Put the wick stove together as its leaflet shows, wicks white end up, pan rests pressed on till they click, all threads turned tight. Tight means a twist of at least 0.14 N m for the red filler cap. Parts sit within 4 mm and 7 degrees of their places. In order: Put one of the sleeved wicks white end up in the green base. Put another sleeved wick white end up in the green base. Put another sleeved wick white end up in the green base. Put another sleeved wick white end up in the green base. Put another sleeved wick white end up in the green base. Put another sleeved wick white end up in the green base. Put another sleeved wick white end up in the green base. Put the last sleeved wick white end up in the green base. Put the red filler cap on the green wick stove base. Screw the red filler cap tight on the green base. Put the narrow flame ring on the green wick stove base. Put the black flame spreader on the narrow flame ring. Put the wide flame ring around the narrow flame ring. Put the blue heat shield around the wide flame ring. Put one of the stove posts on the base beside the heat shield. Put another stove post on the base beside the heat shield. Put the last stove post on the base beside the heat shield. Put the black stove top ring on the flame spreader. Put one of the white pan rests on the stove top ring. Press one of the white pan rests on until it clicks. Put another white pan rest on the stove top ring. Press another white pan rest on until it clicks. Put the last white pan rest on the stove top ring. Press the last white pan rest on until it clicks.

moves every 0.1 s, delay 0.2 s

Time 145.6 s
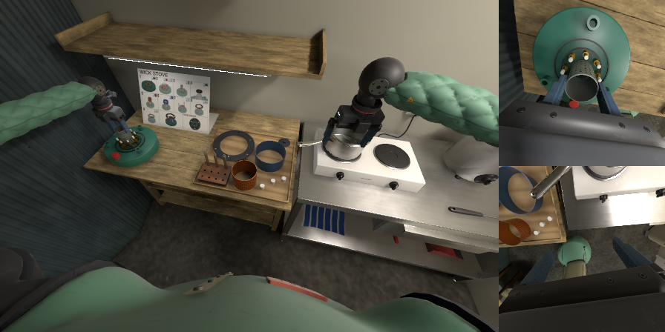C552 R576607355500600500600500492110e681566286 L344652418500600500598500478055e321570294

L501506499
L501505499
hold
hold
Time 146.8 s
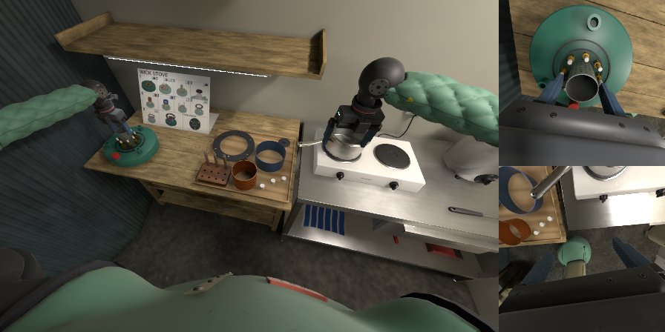C552 R576607355500600500600500492110e681566286 L344655418501600500598499478066e321571295

L501492499
L502483498
L508470498
L517461497500500500464e501491506
L530463496
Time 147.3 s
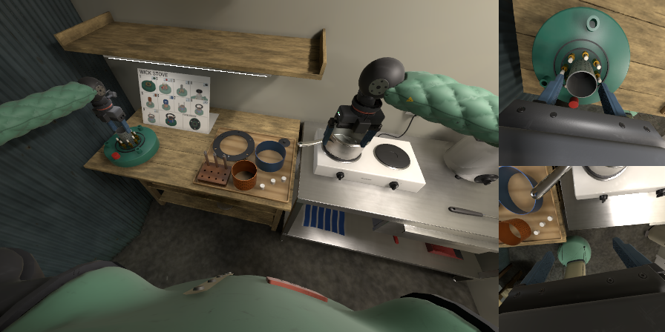C552 R576607355500600500600500492110e682566286 L347646417501600500598499478066e321570294

L543468495
L552481494
L554492493
L556500493e513507522
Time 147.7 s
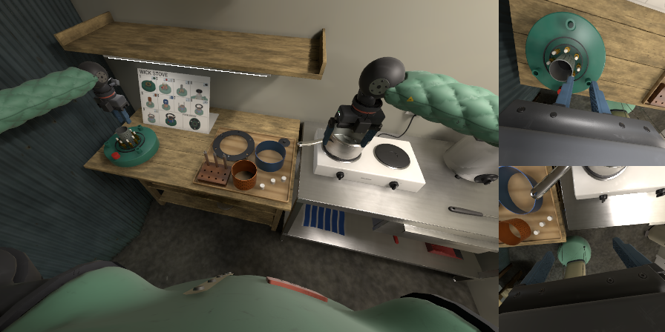C552 R576607355500600500600500492110e681566287 L362636416500600500598500478030e321567296

L556503493
L556504494
L557505493
L556505493
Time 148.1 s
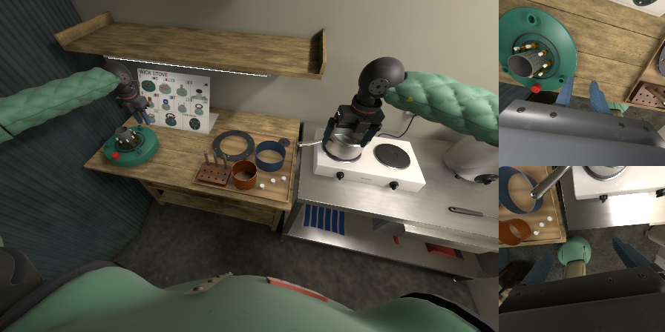C552 R576607355500600500600500492110e681566287 L386637414500600500598500478030e325570302

L556505493
L556505493e523512529
L557506493
L554505494
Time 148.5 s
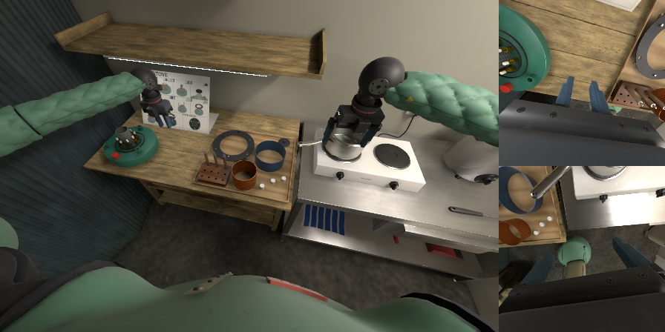C552 R576607355500600500600500492110e681566287 L413641411500600500598500478030e332575311

L555505493
L556505493
L556505493
L555505493e534513530
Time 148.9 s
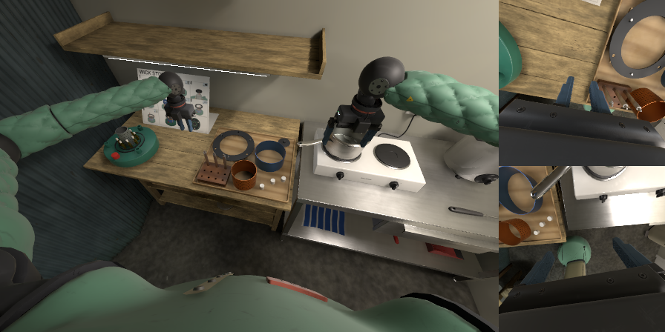C552 R575607355500600500600500492110e681566286 L433643409501600500598500478030e341581322

L555506493
L555506494
L554505494500500500500
L555505493e541513527
